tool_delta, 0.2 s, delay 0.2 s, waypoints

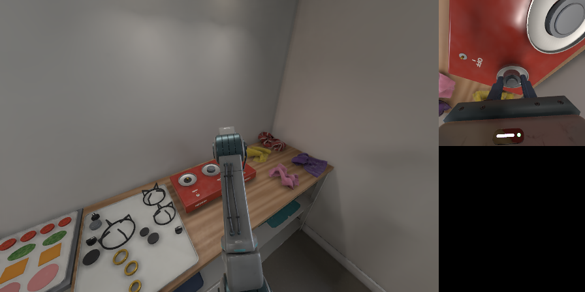R 69 581 809, 12 94 32, -93 0 35, 37. Base. Camera 711, 0 51 86, 100 0 0

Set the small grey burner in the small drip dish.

R465501524498500495484 B500500501
